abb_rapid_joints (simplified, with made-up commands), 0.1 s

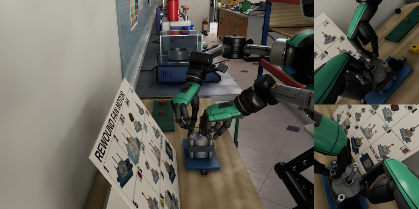R joints 99 47 -86 110 86 -56 28, 492 -31 954, -15 14 -98, 76 65 -2, 2, tips 14 38 124, 24 54 125, 6 56 124, -10 40 61, -21 40 55. L joints 121 49 -111 138 47 -60 88, 433 31 952, 16 -14 -98, -93 32 -19, 2, tips 16 -38 124, 24 -55 126, 5 -54 125, -10 -40 61, -21 -39 56. Torso joints 211. Base. Camera 573 762 1363, 3 -92 -39, -100 -2 -3
T_ROB_R: MoveAbsJ [98.9,47.2,-86.3,110.3,85.7,-56.3,27.8], v10, fine, tool0;
T_ROB_R: g_MoveTo 1.8;
T_ROB_R: Set_thumb [14.0,38.3,124.1];
T_ROB_R: Set_index [24.3,53.9,125.5];
T_ROB_R: Set_middle [5.9,56.4,124.3];
T_ROB_R: Set_ring [-9.7,40.3,60.7];
T_ROB_R: Set_little [-20.8,40.2,55.0];
T_ROB_L: MoveAbsJ [121.1,49.0,-111.2,138.2,46.7,-60.1,87.6], v10, fine, tool0;
T_ROB_L: g_MoveTo 1.7;
T_ROB_L: Set_thumb [15.5,-37.8,123.6];
T_ROB_L: Set_index [24.2,-55.5,125.7];
T_ROB_L: Set_middle [5.4,-53.6,124.6];
T_ROB_L: Set_ring [-9.8,-40.1,61.5];
T_ROB_L: Set_little [-20.6,-39.3,55.6];
Set_torso [210.7];
Set_base [0.0,0.0,0.0];

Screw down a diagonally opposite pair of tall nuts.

T_ROB_R: MoveAbsJ [102.8,44.4,-89.3,114.0,73.4,-64.7,58.3], v200, fine, tool0;
T_ROB_R: g_MoveTo 0.0;
T_ROB_R: Set_thumb [16.7,52.9,119.0];
T_ROB_R: Set_index [22.1,46.1,122.5];
T_ROB_R: Set_middle [5.5,50.6,122.2];
T_ROB_R: Set_ring [-9.8,40.2,58.3];
T_ROB_R: Set_little [-20.8,40.0,53.6];
T_ROB_L: MoveAbsJ [125.6,53.7,-117.0,135.9,53.8,-41.3,61.8], v300, fine, tool0;
T_ROB_L: g_MoveTo 0.0;
T_ROB_L: Set_thumb [16.5,-50.6,119.2];
T_ROB_L: Set_index [22.2,-46.8,122.6];
T_ROB_L: Set_middle [5.3,-47.2,121.1];
T_ROB_L: Set_ring [-9.9,-40.2,59.3];
T_ROB_L: Set_little [-20.8,-39.3,54.4];
Set_base [0.0,-0.1,0.0];
